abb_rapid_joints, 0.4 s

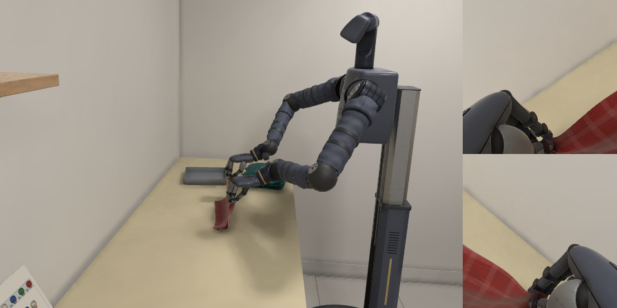R joints 67 42 -114 102 -15 -53 112, 568 -154 127, 40 7 -91, 90 14 41, 0, tips 14 38 124, 21 50 126, 6 48 125, -13 47 122, -28 49 109. L joints 32 39 -74 108 -20 -73 90, 525 156 127, 40 7 -92, -91 -14 -40, 0, tips 18 -40 124, 23 -53 126, 3 -46 124, -13 -47 122, -28 -49 109. Torso joints 848. Base. Camera 357 1784 726, 10 -96 -24, -99 -11 3
T_ROB_R: MoveAbsJ [67.1,42.2,-114.2,101.7,-15.4,-53.3,111.5], vmax, fine, tool0;
T_ROB_R: g_MoveTo 0.0;
T_ROB_R: Set_thumb [13.8,38.1,124.2];
T_ROB_R: Set_index [21.1,50.1,125.6];
T_ROB_R: Set_middle [5.5,48.3,125.3];
T_ROB_R: Set_ring [-12.5,47.5,122.1];
T_ROB_R: Set_little [-27.6,49.2,109.1];
T_ROB_L: MoveAbsJ [31.7,38.8,-73.8,108.2,-20.4,-73.3,89.7], vmax, fine, tool0;
T_ROB_L: g_MoveTo 0.0;
T_ROB_L: Set_thumb [17.7,-40.4,124.0];
T_ROB_L: Set_index [23.0,-52.6,126.4];
T_ROB_L: Set_middle [2.6,-45.7,124.4];
T_ROB_L: Set_ring [-12.7,-46.6,121.6];
T_ROB_L: Set_little [-28.0,-49.0,109.2];
Set_torso [847.6];
Set_base [0.0,0.0,0.0];

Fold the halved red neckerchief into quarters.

T_ROB_R: MoveAbsJ [60.2,43.3,-113.7,102.1,-26.6,-57.2,116.4], vmax, fine, tool0;
T_ROB_R: Set_thumb [19.1,67.7,110.9];
T_ROB_R: Set_index [19.0,30.7,116.5];
T_ROB_R: Set_middle [4.9,40.3,120.9];
T_ROB_R: Set_ring [-12.5,47.4,122.1];
T_ROB_L: MoveAbsJ [26.3,37.9,-76.0,107.4,-30.9,-74.3,95.0], vmax, fine, tool0;
T_ROB_L: Set_thumb [18.9,-68.4,110.7];
T_ROB_L: Set_index [18.7,-31.9,117.3];
T_ROB_L: Set_middle [4.4,-39.5,120.9];
T_ROB_L: Set_ring [-12.7,-47.3,121.6];
T_ROB_L: Set_little [-27.9,-49.8,109.2];
Set_base [-0.2,0.0,0.0];
